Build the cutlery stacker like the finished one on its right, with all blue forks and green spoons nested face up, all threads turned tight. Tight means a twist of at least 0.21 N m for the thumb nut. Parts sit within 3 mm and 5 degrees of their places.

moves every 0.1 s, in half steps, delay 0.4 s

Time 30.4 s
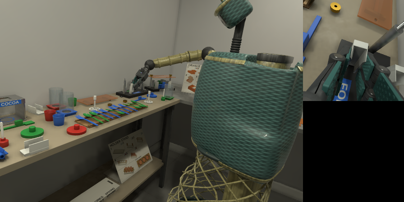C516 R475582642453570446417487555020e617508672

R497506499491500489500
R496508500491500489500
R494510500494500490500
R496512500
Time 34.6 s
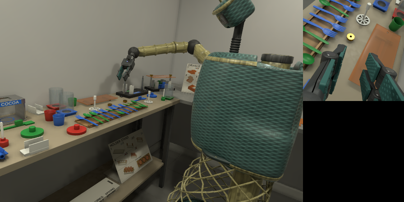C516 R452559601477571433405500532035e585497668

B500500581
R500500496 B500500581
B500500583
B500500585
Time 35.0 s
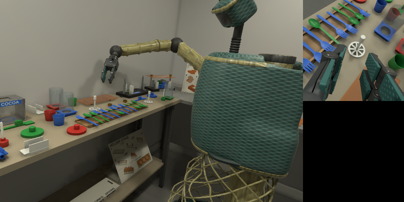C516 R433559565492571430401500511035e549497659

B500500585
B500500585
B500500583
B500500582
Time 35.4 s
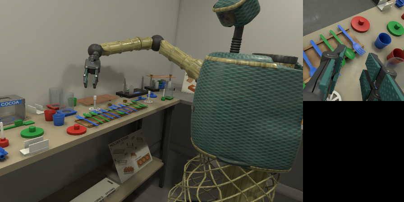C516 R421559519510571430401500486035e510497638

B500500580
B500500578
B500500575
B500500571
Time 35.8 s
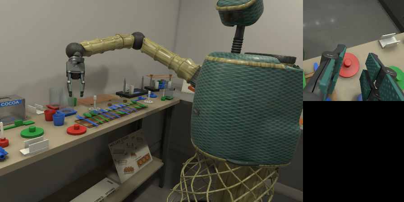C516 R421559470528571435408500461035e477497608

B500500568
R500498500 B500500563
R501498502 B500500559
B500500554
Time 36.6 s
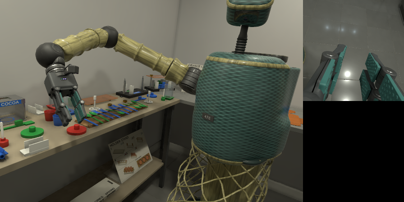C516 R448559394552571452432500427035e442497541

R500498500 B500500522
R498498501 B500500516
R499498503 B500500509
B502500502
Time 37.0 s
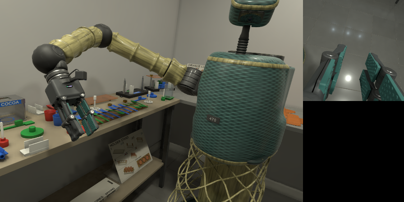C516 R461559375557571458441500419035e437497519

B509500495
B519500488
B531500480
B541499474
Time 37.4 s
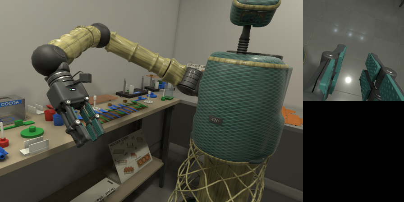C516 R466559370559571461444500417035e436497510

R496502500 B550499468
B557498465
B561498462
R500500500 B564498462
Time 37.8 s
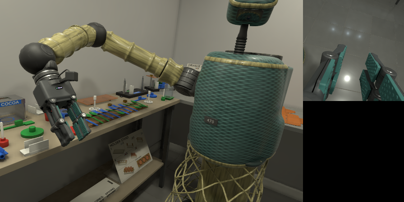C516 R454559368557571458441500419035e431497510

B564498462
B562498462
B557498465
B551498469
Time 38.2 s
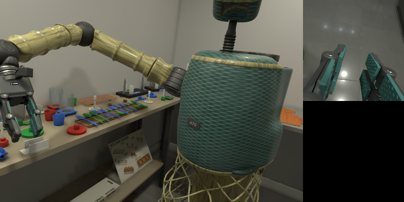C516 R423559369552571452432500426035e417497512

B542499475
B532499482
R507496497 B521499487
B509500495
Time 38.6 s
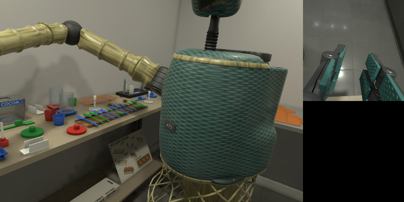C516 R392559372546571447425500434035e402497515

hold
R504498498
hold
hold
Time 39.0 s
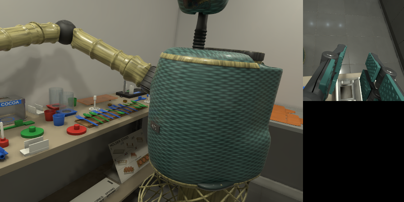C516 R378559374544571444421500438035e393497517

hold
hold
hold
hold
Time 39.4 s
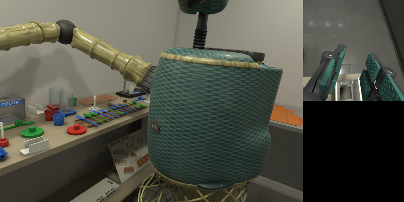C516 R378559373544571444421500438035e393497517

R515486522495492513531
R531474544491482530500
R539472560487468547500
R543486562486458560500
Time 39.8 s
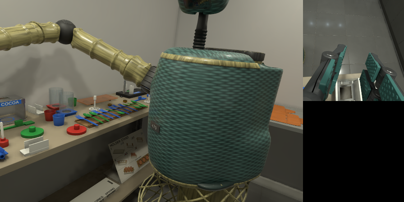C516 R378559374544571444421500438035e393497517

R539498560486452566500
R539504560489448567500
R538510556494446565500e527502560
R535516555499446565500e525504550
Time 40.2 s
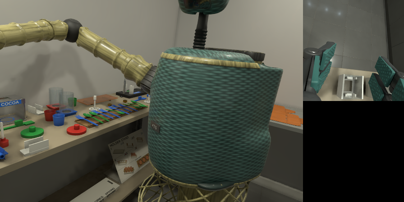C516 R385555383534577445437475427066e397494527

R534524551502446564500e523502547
R534528551506446562500e522502538
R533534549512444562500e519500531
R530540546516444560500e514502524
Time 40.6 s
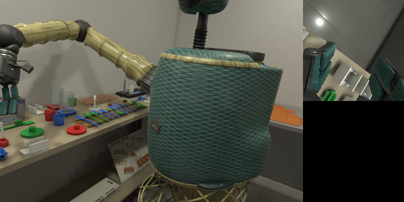C516 R393557396513585449489450414066e404493542

R529550544520444559500
R528556543522446554500
R523556536518458540500
R517548526512474525500
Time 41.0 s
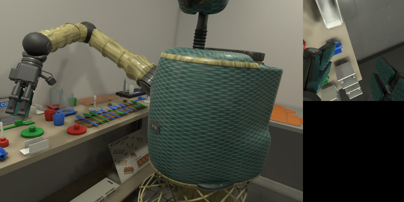C516 R400564407491589455547463419066e409494551

R510530513507488512500
hold
R502500499
hold
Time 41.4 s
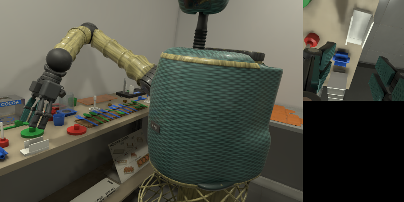C516 R405575416475588461580496440066e411495554

R501504502500500500490
R506524504500502500500
R511544506500506500500e487520495
R511552506
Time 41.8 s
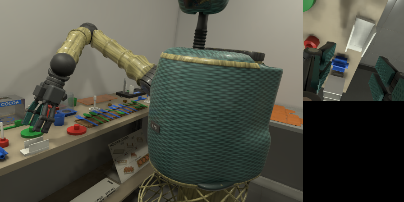C516 R406578417473588462582500442066e410495554

R506552504500504500500
R503550501
R502544499
R502524499
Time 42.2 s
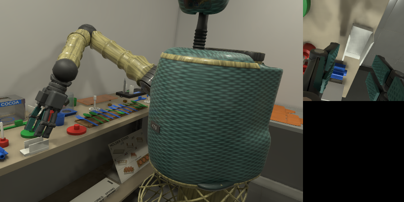C516 R408584418472588462580500440056e409497553

hold
hold
R502500499
R500500500500500500460
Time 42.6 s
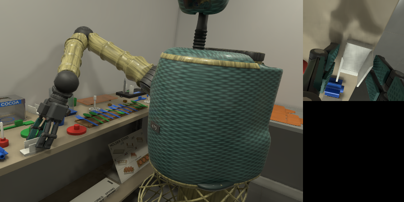C516 R408595418471588463579500439056e406501550

R500500500500500500460
R500500500500500500460
R502500499500500500490
R502500499500500500490
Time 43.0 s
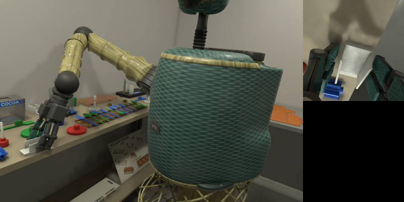C516 R408595418471588463579500439056e406501550

R499500498500500500490
hold
hold
R502496499
R502474499e506496510
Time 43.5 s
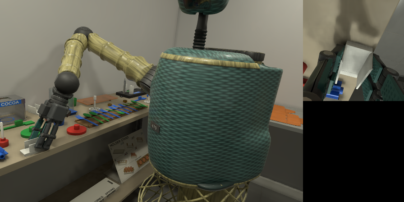C516 R408595418471588463579500439039e406501550

R500448500e516486517
R500422500e525472520
R500402500e532466519
R501394497e531464522
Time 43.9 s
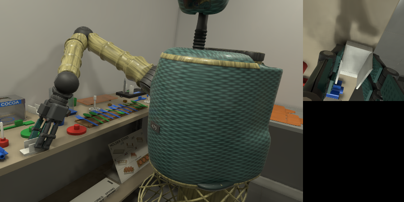C516 R408594418471588463579500439039e406501550

R499392498e530466520
R499396498e528468517
R499402498e526472511
R499420498e520478507
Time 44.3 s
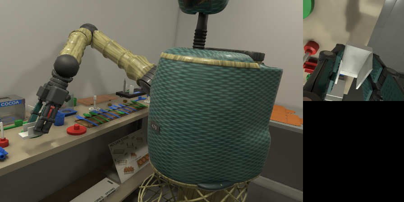C516 R408576418471588463579500439039e411496555

R499444498
R500472500
hold
hold
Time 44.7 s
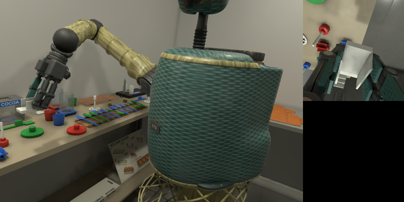C516 R408554418472588462579500439039e417489559

hold
hold
hold
B500500496
B500500488
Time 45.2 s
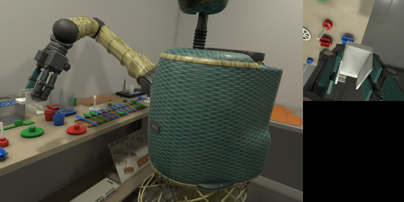C516 R408548418472588462579500439039e419487559

B500500479
B500500471
B500500464
B500500456
R501498502 B500500448
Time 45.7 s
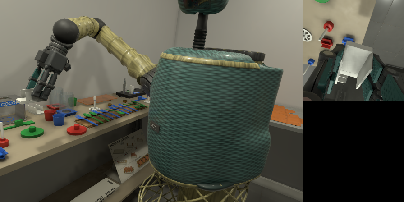C516 R408549420471588463578500438039e421487561

B500500442
B500500436
B500500431
R502500499 B500500427
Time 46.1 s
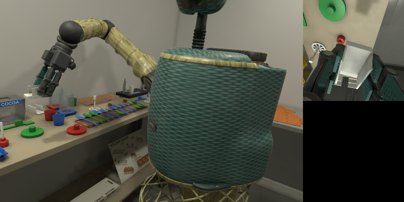C516 R406549436467588466571500430039e433487575

B500500424
B500500420
B500500418
R502498499 B500500417
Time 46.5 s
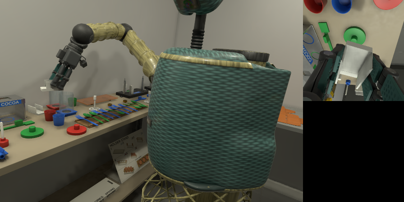C516 R406549465462588473557500418039e460487596

B500500417
B500500419
B500500419
B500500422
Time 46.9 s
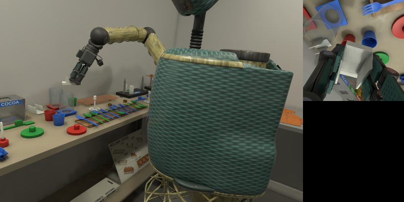C516 R414549500456588483536499407039e498487614

B500500426
B500500431
B500500436
B500500442
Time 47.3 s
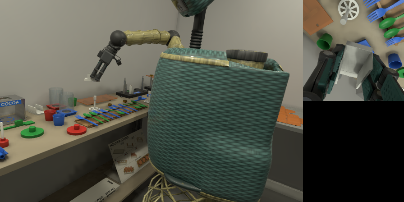C516 R432549533453588494512499401039e541487623

B500500447
R497500499 B500500454
R497500497 B500500462
B500500471
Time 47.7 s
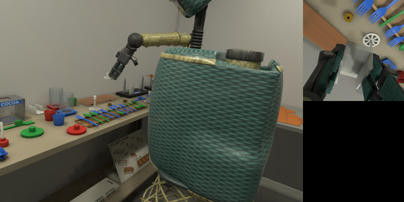C516 R452549557453588504490499400039e578487622

B500500479
B500500487
R497498499
hold
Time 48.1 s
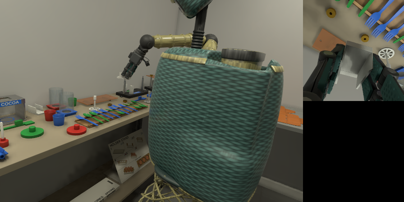C516 R469549570454588511476499403039e602487617

hold
R499500498
hold
hold
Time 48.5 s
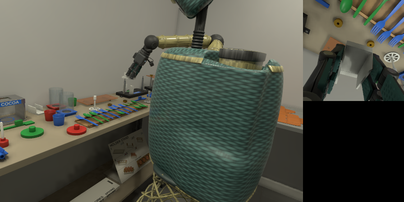C516 R474548574455588513472500404039e609487615

R499498503
R501486528
R500476558500502500500
R502474590500506500500
R502478611500508500500
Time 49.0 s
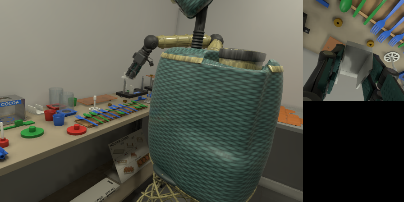C516 R474548573455588513472500404039e609487615

R501488623502510499500e527540508
R502498627502512499500
R500510627502514499500
R501518625502514499500
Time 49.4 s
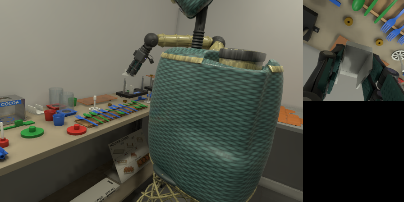C516 R474545585455588513470499404039e614491615

R502530620502512499500
R502538620503512501500e502530510
R501548618503514501500e496530512
R501556614503514501500
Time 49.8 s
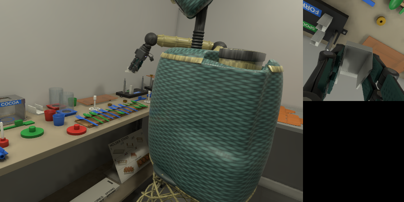C516 R474544613457589516463499407039e619499617

R500566606503512501500
R501576597503512501500
R501584588503512501500
R501588577502510499500e479522513
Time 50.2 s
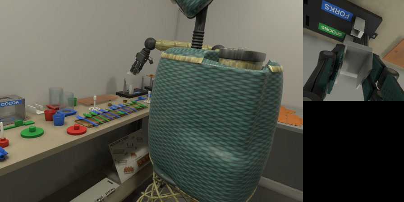C516 R475552639458589520455499411039e619504619

R499576556e481522512
R498558538503502501500
R499530518
hold
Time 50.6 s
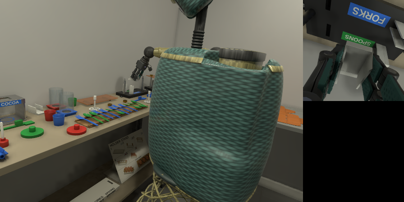C516 R476569661460589524447499415039e616508621

hold
hold
hold
hold
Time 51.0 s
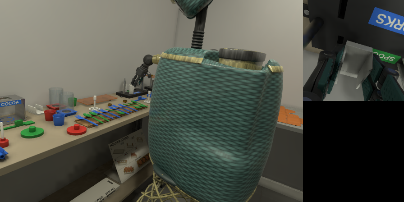C516 R476582671461588526445500417039e613512623

R499516498
R501532497
R501536497
R502528499
R499516498
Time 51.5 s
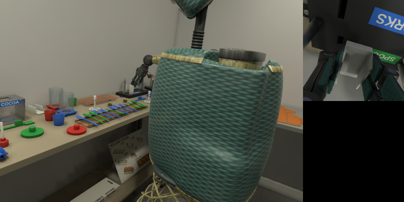C516 R476582670461588526445500417039e613512623

R499504498500500500513
hold
hold
hold
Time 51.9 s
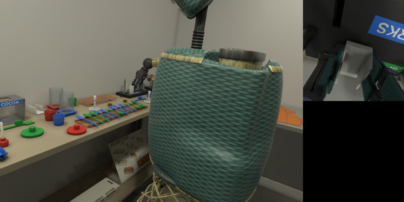C516 R476588670461588526445500417039e612513623

hold
hold
R499498498502500504500
R502496499512502519500
